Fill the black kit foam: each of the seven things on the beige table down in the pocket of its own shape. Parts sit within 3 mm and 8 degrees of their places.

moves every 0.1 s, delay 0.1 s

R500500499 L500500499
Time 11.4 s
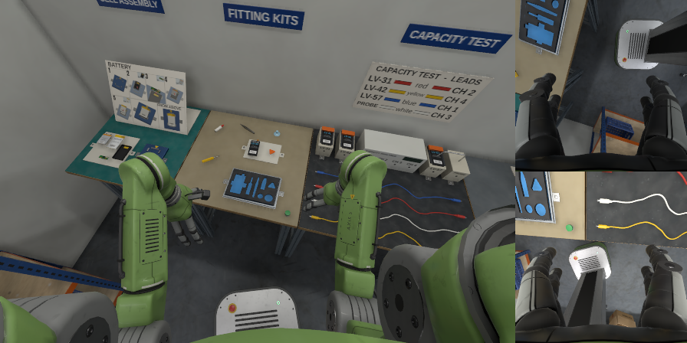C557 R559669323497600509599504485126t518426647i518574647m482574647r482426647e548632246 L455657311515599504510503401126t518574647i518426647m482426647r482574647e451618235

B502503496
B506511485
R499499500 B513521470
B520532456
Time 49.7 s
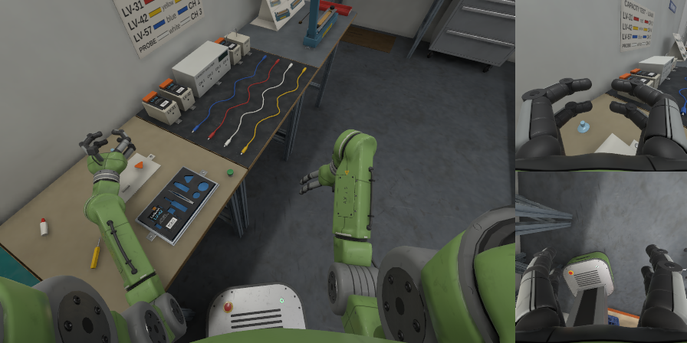C557 R557667338497600508599504485126t518426647i518574647m482574647r482426647e550627260 L384631369475501597596511524024t518520631i518480630m482480631r482521631e447647245

L460530525466513489500
L469532520470510490500
L479531513477507493500
L489527507485505496500
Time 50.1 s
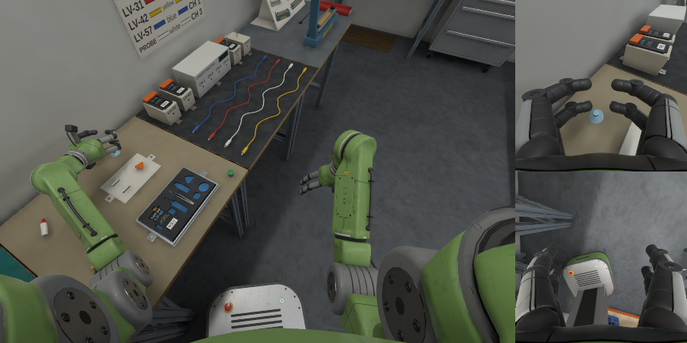C558 R557668338497600508599504485126t518426647i518574647m482574647r482426647e551629259 L370646378495544590600502505024t518520631i518480630m482480631r482521631e426638265

L495521503492503498500
L499516501
L500509500
L501505500
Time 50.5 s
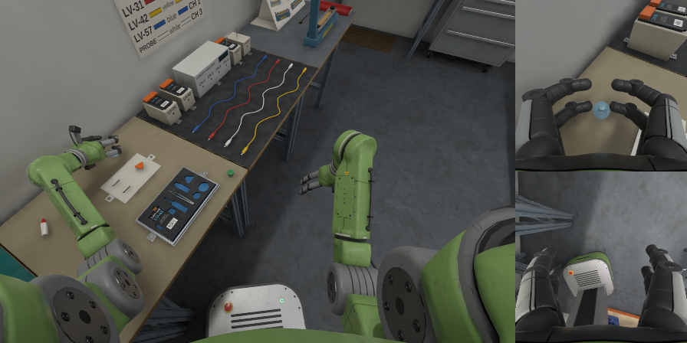C557 R557668338497600508599504485126t518426647i518574647m482574647r482426647e550629259 L367654380499552585600500501024t518520631i518480630m482480631r482521631e420634271

hold
L501500499
L501499499
hold
hold
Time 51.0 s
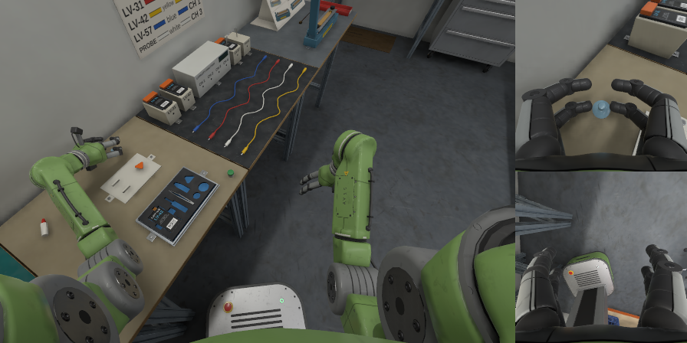C557 R557668338497600508599504485126t518426647i518574647m482574647r482426647e550628260 L367655380499553585600500501024t518520631i518480630m482480631r482521631e420634271

hold
hold
L502498499
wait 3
L501503502499499500500
L502506504
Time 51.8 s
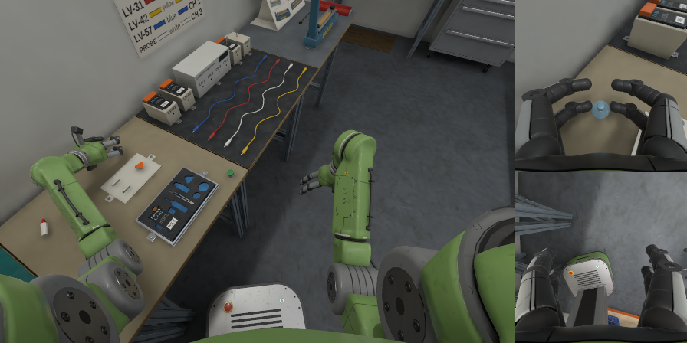C557 R557668338497600508599504485126t518426647i518574647m482574647r482426647e550628260 L368655380499552585600500501024t518520631i518480630m482480631r482521631e421634271

L502507503
L502507502
L501505501
L501504500
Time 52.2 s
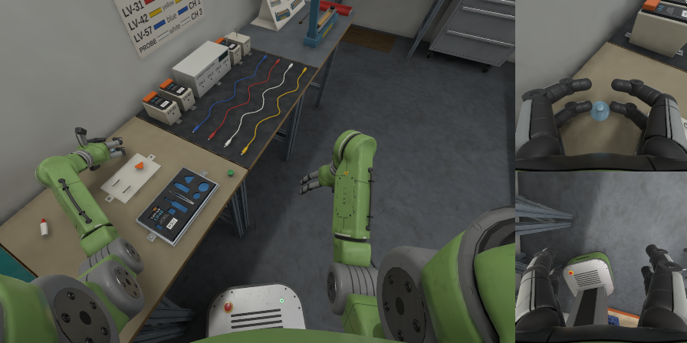C558 R557668338497600508599504485126t518426647i518574647m482574647r482426647e550628259 L368658382498553585600500502024t518520631i518480630m482480631r482521631e421634272

L500502499
L501501499
hold
L501499499
